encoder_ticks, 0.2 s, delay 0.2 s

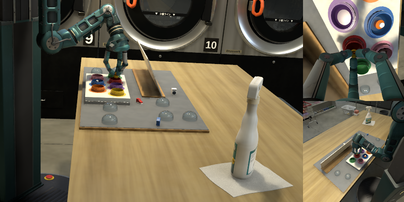R joints -55 -7 129 -38 -103 -126, 283 173 87, 0 0 -100, -97 24 0, 10, tips 0 -12 152, 12 7 152, -11 6 152. Torso joints 696. Base. Camera 1205 -1396 560, -41 86 -31, 89 45 8
1423,1970,3519,1615,881,611,10,0,-12,152,12,7,152,-11,6,152,696,0,0,2048

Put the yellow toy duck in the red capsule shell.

1418,1961,3484,1619,914,643,6,0,-11,151,11,6,152,-10,6,151,696,0,0,2048
